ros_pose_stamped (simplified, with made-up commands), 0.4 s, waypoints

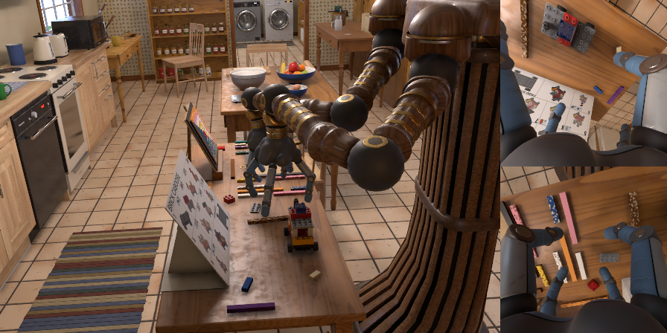R 512 -140 879, -22 3 -97, 78 61 -16, 109, tips 0 -64 179, 63 0 179, 0 65 179, -65 0 179. L 494 257 977, 0 0 -100, -96 27 0, 138, tips 0 84 179, 145 0 158, 0 -74 179, -146 0 157. Base. Camera 510 1501 1598, 5 -92 -39, -100 -3 -4
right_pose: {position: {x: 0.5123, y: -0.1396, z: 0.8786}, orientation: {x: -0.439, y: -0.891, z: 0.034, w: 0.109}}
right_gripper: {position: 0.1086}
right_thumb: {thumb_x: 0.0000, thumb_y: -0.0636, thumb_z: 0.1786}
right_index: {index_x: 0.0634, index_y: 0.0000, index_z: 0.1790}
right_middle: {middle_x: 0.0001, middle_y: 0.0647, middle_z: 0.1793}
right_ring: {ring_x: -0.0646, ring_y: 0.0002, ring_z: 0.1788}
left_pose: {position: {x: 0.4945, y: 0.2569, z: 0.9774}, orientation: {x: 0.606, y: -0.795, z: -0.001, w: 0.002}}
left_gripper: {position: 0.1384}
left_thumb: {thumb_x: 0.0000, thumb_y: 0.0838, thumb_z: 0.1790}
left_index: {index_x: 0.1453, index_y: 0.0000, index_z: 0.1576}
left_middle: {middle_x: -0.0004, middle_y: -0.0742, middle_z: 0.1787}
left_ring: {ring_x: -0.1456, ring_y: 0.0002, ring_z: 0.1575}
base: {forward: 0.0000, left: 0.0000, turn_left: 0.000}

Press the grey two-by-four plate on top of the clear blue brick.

right_pose: {position: {x: 0.4846, y: -0.2350, z: 0.8898}, orientation: {x: -0.437, y: -0.895, z: 0.032, w: 0.086}}
right_thumb: {thumb_x: 0.0000, thumb_y: -0.0633, thumb_z: 0.1784}
right_index: {index_x: 0.0633, index_y: 0.0000, index_z: 0.1787}
right_middle: {middle_x: -0.0003, middle_y: 0.0650, middle_z: 0.1793}
right_ring: {ring_x: -0.0645, ring_y: 0.0005, ring_z: 0.1787}
left_pose: {position: {x: 0.5060, y: 0.2110, z: 0.9674}, orientation: {x: 0.528, y: -0.849, z: 0.000, w: 0.002}}
left_gripper: {position: 0.1083}
left_thumb: {thumb_x: 0.0000, thumb_y: 0.0699, thumb_z: 0.1790}
left_index: {index_x: 0.1453, index_y: 0.0000, index_z: 0.1574}
left_middle: {middle_x: -0.0004, middle_y: -0.0552, middle_z: 0.1787}
left_ring: {ring_x: -0.1455, ring_y: 0.0003, ring_z: 0.1580}
